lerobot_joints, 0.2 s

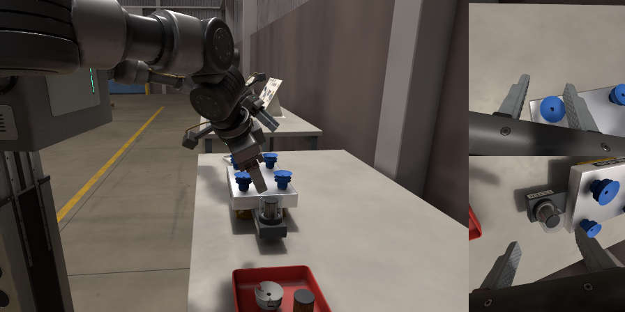R joints 97 40 -99 105 -52 1 138, 585 -151 199, 28 46 -84, -37 86 35, 72. L joints 70 39 -57 114 -82 -47 -45, 635 222 226, 74 -13 -66, -18 -98 0, 46. Torso joints 760. Camera 603 -762 421, -9 95 -29, 100 9 -1
{"right_j1.pos": 97.4, "right_j2.pos": 39.6, "right_j3.pos": -99.0, "right_j4.pos": 105.0, "right_j5.pos": -52.0, "right_j6.pos": 0.5, "right_j7.pos": 137.9, "right_grip.pos": 66, "left_j1.pos": 70.2, "left_j2.pos": 39.2, "left_j3.pos": -57.0, "left_j4.pos": 113.6, "left_j5.pos": -82.4, "left_j6.pos": -46.6, "left_j7.pos": -44.6, "left_grip.pos": 41, "t1.pos": 759.8}

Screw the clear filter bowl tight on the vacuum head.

{"right_j1.pos": 96.9, "right_j2.pos": 40.9, "right_j3.pos": -98.6, "right_j4.pos": 106.0, "right_j5.pos": -50.9, "right_j6.pos": 0.1, "right_j7.pos": 137.4, "right_grip.pos": 66, "left_j1.pos": 70.2, "left_j2.pos": 39.2, "left_j3.pos": -57.0, "left_j4.pos": 113.5, "left_j5.pos": -82.3, "left_j6.pos": -46.6, "left_j7.pos": -44.7, "left_grip.pos": 41, "t1.pos": 759.8}
